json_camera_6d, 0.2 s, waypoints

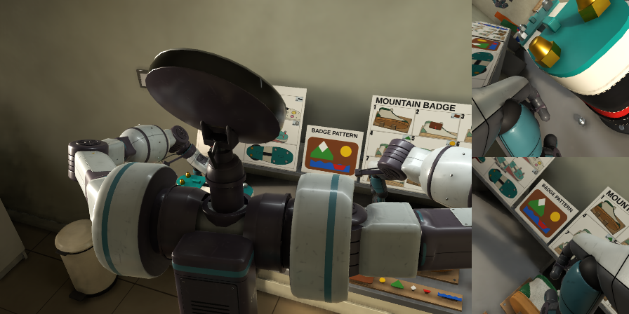R 424 122 1403, 11 82 56, 7 -57 82, 9, tips 24 38 133, 26 79 135, 8 55 93. L -90 116 1866, 22 68 70, -89 -16 43, 14, tips 24 -34 133, 26 -83 135, 9 -54 93. Base. Camera 1216, -10 -82 -56
{"right": {"position": [0.424, 0.122, 1.403], "rotation": [-0.991, 0.051, 0.122, 0.071, -0.574, 0.816], "gripper": 0.009, "thumb": [0.024, 0.038, 0.133], "index": [0.026, 0.079, 0.135], "middle": [0.008, 0.055, 0.093]}, "left": {"position": [-0.090, 0.116, 1.866], "rotation": [-0.403, 0.718, -0.568, -0.889, -0.161, 0.428], "gripper": 0.014, "thumb": [0.024, -0.034, 0.133], "index": [0.026, -0.083, 0.135], "middle": [0.009, -0.054, 0.093]}, "base": [0.000, 0.000, 0.000]}

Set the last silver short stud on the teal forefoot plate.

{"right": {"position": [0.424, 0.123, 1.403], "rotation": [-0.991, 0.050, 0.122, 0.071, -0.573, 0.817], "gripper": 0.009, "thumb": [0.023, 0.037, 0.134], "index": [0.026, 0.079, 0.135], "middle": [0.008, 0.055, 0.092]}, "left": {"position": [-0.082, 0.157, 1.883], "rotation": [-0.413, 0.688, -0.597, -0.891, -0.169, 0.422], "gripper": 0.015, "thumb": [0.024, -0.034, 0.133], "index": [0.026, -0.083, 0.135], "middle": [0.008, -0.054, 0.094]}, "base": [0.000, 0.000, 0.000]}
